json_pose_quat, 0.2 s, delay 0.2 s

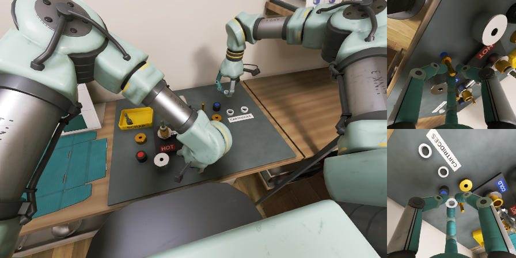R 591 -298 1034, -1 0 -100, -35 94 0, 18, tips 0 -16 145, 15 7 145, -16 8 145. L 355 -84 962, 37 6 -93, 32 93 19, 20, tips 0 18 146, 15 -9 145, -16 -9 146. Base. Head -14 51. Camera 100 -22 1446, 61 -16 -78, -25 -97 0
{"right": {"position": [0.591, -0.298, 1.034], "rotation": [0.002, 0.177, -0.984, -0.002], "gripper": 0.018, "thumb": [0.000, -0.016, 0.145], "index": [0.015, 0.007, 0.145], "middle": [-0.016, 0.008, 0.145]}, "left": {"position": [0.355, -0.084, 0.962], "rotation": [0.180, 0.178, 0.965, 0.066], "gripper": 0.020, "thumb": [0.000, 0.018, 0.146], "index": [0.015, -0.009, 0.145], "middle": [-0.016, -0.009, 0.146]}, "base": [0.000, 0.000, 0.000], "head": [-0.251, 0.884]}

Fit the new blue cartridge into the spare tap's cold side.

{"right": {"gripper": 0.002, "thumb": [0.000, -0.005, 0.139], "index": [0.004, -0.001, 0.138], "middle": [-0.004, 0.000, 0.139]}, "left": {"position": [0.355, -0.083, 0.940], "rotation": [0.179, 0.177, 0.965, 0.066], "gripper": 0.024, "thumb": [0.000, 0.020, 0.147], "index": [0.017, -0.010, 0.147], "middle": [-0.017, -0.010, 0.147]}, "head": [-0.249, 0.883]}
